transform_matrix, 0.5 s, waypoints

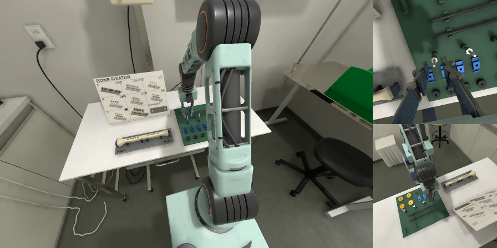R 529 -34 867, 0 -2 -100, 0 -100 2, 28. Base. Camera -6 115 1421, 62 -16 -76, -26 -97 0
matrix: 1.000 -0.005 0.001 0.529 -0.005 -1.000 -0.016 -0.034 0.001 0.016 -1.000 0.867; gripper: 0.028
base: 0.000 0.000 0.000

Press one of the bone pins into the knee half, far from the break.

matrix: 1.000 -0.005 0.013 0.528 -0.005 -0.999 -0.033 -0.033 0.013 0.033 -0.999 0.830
